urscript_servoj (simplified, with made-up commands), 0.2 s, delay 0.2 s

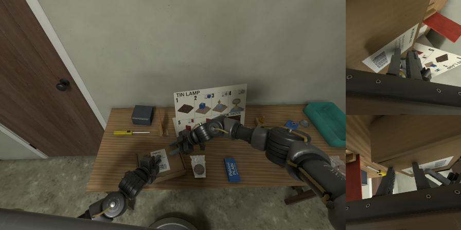R joints 57 12 -93 65 -38 11 35, 497 52 91, -10 71 -70, -99 -16 -3, 37. L joints -5 24 -50 110 23 -38 -57, 432 111 96, 77 -30 -56, 62 11 78, 12. Torso joints 918. Base. Head 6 50. Camera 125 8 810, 64 7 -77, 10 -99 0
right: servoj([0.9892, 0.2099, -1.6197, 1.1361, -0.6577, 0.1991, 0.6061])
right: rq_move(170)
left: servoj([-0.0804, 0.4198, -0.8705, 1.9158, 0.4031, -0.6623, -0.9941])
left: rq_move(226)
set_torso([0.918])
set_base([0.000, 0.000, 0.0000])
set_head([0.1044, 0.8741])

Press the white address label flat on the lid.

right: servoj([0.9889, 0.2044, -1.6232, 1.1240, -0.6590, 0.1958, 0.6067])
right: rq_move(169)
left: servoj([-0.1301, 0.4167, -0.8880, 1.9449, 0.4448, -0.6649, -1.0397])
left: rq_move(222)
set_base([0.000, 0.000, -0.0001])
set_head([0.1022, 0.8739])
